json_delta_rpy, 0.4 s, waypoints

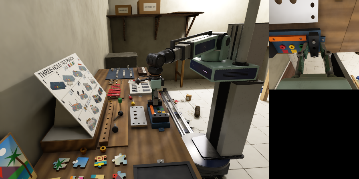R 509 308 58, 0 0 -100, 1 -100 0, 35. Base. Camera 648 1079 443, -3 -93 -37, -100 5 -3

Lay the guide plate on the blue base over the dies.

{"arm": {"position": {"x": 0.5, "y": 0.2, "z": 11.9}, "rotation": {"roll": 0.0, "pitch": 0.0, "yaw": 0.3}, "grip": 0.36}, "base": {"forward": 0.0, "left": 0.2, "turn_left": 0.0}}
